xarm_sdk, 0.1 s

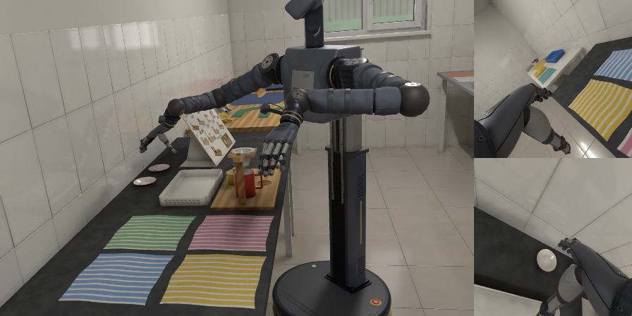R 558 -439 161, 0 0 -100, 61 -80 0, 96, tips 15 -31 111, 21 125 111, 4 126 112, -13 125 110, -29 120 90. L 551 358 283, 24 10 -97, -88 -39 -26, 96, tips 15 12 123, 21 -104 125, 4 -106 126, -13 -106 122, -28 -104 102. Base. Camera 1260 1306 706, -51 -81 -31, -83 55 -8
right.set_servo_cartesian([558.5, -438.6, 160.8, -179.9, -0.4, 37.3])
right.set_gripper_position(850)
right.move_thumb(15.3, -31.4, 110.5)
right.move_index(20.9, 125.1, 111.1)
right.move_middle(4.3, 125.9, 111.9)
right.move_ring(-12.7, 124.7, 109.5)
right.move_little(-29.0, 119.8, 89.6)
left.set_servo_cartesian([551.3, 357.6, 283.3, -165.1, -0.3, -66.1])
left.set_gripper_position(850)
left.move_thumb(14.7, 12.1, 123.0)
left.move_index(20.7, -104.1, 124.7)
left.move_middle(3.9, -106.3, 125.5)
left.move_ring(-12.7, -106.4, 121.9)
left.move_little(-28.0, -104.1, 102.4)
base.move(0.0, 0.0, 0.0)

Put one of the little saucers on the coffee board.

right.set_servo_cartesian([564.8, -455.6, 152.6, -180.0, 0.1, 30.3])
right.move_thumb(15.3, -30.4, 111.5)
right.move_index(20.9, 124.6, 111.2)
right.move_middle(4.3, 125.3, 112.7)
right.move_ring(-12.7, 121.7, 112.5)
right.move_little(-28.0, 117.8, 91.6)
left.set_servo_cartesian([551.2, 357.7, 283.3, -165.1, -0.3, -66.1])
left.set_gripper_position(846)
left.move_thumb(14.6, 12.3, 123.3)
left.move_index(20.7, -105.7, 124.5)
left.move_middle(3.9, -106.5, 125.5)
left.move_ring(-12.6, -105.8, 122.0)
left.move_little(-28.4, -104.7, 101.6)
base.move(-0.2, 0.0, 0.0)
